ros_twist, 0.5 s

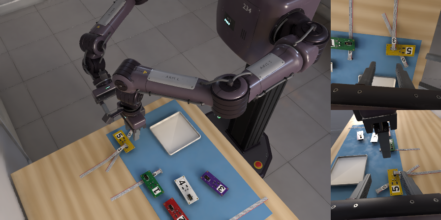R 573 -49 119, -7 84 -55, 100 8 1, 64. L 571 46 127, 6 1 -100, 8 -100 -1, 44. Base. Camera 770 624 1069, -30 -52 -80, -87 49 0

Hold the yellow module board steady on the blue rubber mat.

right_twist: {linear: {x: 0.050, y: 0.060, z: -0.096}, angular: {x: -0.04, y: 0.00, z: 0.09}}
right_gripper: {position: 0.064}
left_twist: {linear: {x: 0.047, y: -0.036, z: -0.096}, angular: {x: -0.02, y: 0.10, z: 0.09}}
left_gripper: {position: 0.044}
cmd_vel: {linear: {x: 0.000, y: 0.000}, angular: {z: 0.000}}
